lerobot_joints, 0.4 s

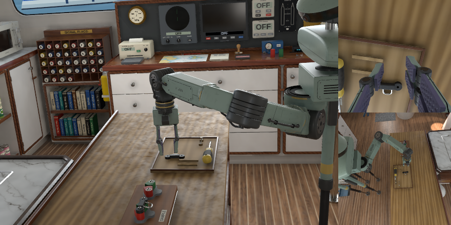R joints -55 112 81 106 67 93 -145, 684 -13 80, 0 1 -100, 100 3 0, 37. Torso joints 619. Base. Camera 584 1419 685, 6 -95 -31, -100 -4 -7
{"j1.pos": -55.0, "j2.pos": 111.6, "j3.pos": 80.6, "j4.pos": 106.0, "j5.pos": 66.8, "j6.pos": 93.3, "j7.pos": -144.9, "grip.pos": 31, "t1.pos": 618.9, "forward.pos": 0.0, "left.pos": 0.0, "turn_left.pos": 0.0}

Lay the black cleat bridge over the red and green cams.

{"j1.pos": -46.9, "j2.pos": 109.8, "j3.pos": 81.3, "j4.pos": 108.8, "j5.pos": 68.4, "j6.pos": 91.8, "j7.pos": -151.8, "grip.pos": 31, "t1.pos": 619.5, "forward.pos": -0.2, "left.pos": 0.0, "turn_left.pos": 0.0}
